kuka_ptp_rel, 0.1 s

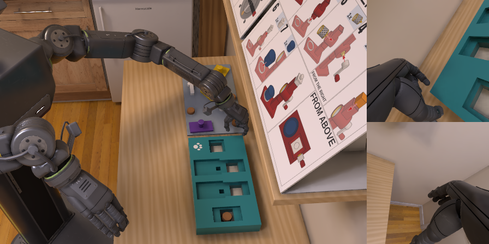R joints 140 40 -119 100 97 -68 56, 544 -164 414, 0 0 -100, 100 0 0, 81, tips 13 -10 103, 18 89 104, 3 90 105, -11 90 102, -24 88 86. L joints 43 57 -44 80 51 -55 27, 600 420 75, 0 -1 -100, -99 -15 0, 27, tips 13 -12 104, 13 -67 105, 5 -37 62, -8 -34 55, -18 -32 50. Torso joints 806. Base. Camera 857 -400 1093, -32 57 -76, 87 49 0

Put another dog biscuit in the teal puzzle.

L: PTP_REL {A1 -1.33, A2 1.37, A3 0.63, A4 -1.77, A5 2.72, A6 2.01, A7 -3.18}
L: GRIP(27.4)
